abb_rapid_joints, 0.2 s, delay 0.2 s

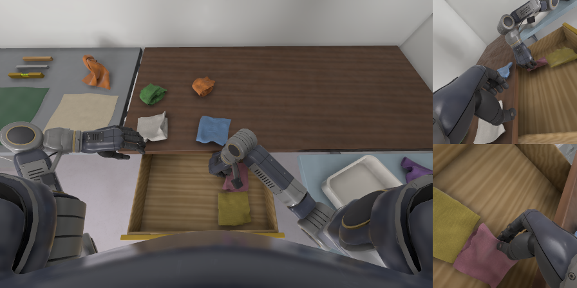R joints 49 14 -91 101 26 -88 -45, 304 -35 738, 0 -35 -94, 0 94 -35, 0, tips 16 38 125, 22 52 126, 5 52 125, -12 47 122, -27 49 109. L joints 101 27 -68 105 89 -109 -74, 319 262 902, 9 -33 -94, -26 90 -34, 43, tips 15 -18 124, 21 -76 125, 4 -75 125, -12 -76 121, -28 -77 109. Torso joints 572. Base. Head 0 63. Camera 95 1 1412, 45 0 -89, 0 -100 0
T_ROB_R: MoveAbsJ [48.9,14.0,-90.8,100.6,25.9,-88.2,-44.9], vmax, fine, tool0;
T_ROB_R: g_MoveTo 0.0;
T_ROB_R: Set_thumb [16.4,38.4,124.5];
T_ROB_R: Set_index [21.9,51.9,126.2];
T_ROB_R: Set_middle [5.2,52.0,124.8];
T_ROB_R: Set_ring [-12.5,47.2,122.0];
T_ROB_R: Set_little [-27.4,49.1,109.2];
T_ROB_L: MoveAbsJ [101.3,27.1,-67.7,105.4,88.9,-109.3,-73.6], vmax, fine, tool0;
T_ROB_L: g_MoveTo 42.5;
T_ROB_L: Set_thumb [15.0,-17.9,124.4];
T_ROB_L: Set_index [21.3,-75.5,125.4];
T_ROB_L: Set_middle [3.8,-75.2,125.0];
T_ROB_L: Set_ring [-12.4,-75.9,121.3];
T_ROB_L: Set_little [-27.7,-77.4,109.0];
Set_torso [571.6];
Set_base [0.0,0.0,0.0];
Set_head [0.1,63.1];

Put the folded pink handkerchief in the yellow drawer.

T_ROB_R: MoveAbsJ [33.1,16.8,-83.5,95.0,24.5,-86.3,-38.0], vmax, fine, tool0;
T_ROB_R: Set_thumb [21.0,77.6,102.3];
T_ROB_R: Set_index [18.3,27.9,114.4];
T_ROB_R: Set_middle [5.0,41.7,119.7];
T_ROB_R: Set_ring [-12.4,47.9,121.9];
T_ROB_R: Set_little [-27.3,49.3,109.2];
T_ROB_L: g_MoveTo 42.6;
T_ROB_L: Set_thumb [15.1,-17.9,124.2];
T_ROB_L: Set_index [21.1,-76.2,125.0];
T_ROB_L: Set_middle [3.6,-75.8,124.8];
T_ROB_L: Set_ring [-12.4,-75.4,121.3];
T_ROB_L: Set_little [-28.1,-77.2,109.3];
Set_head [0.0,63.1];
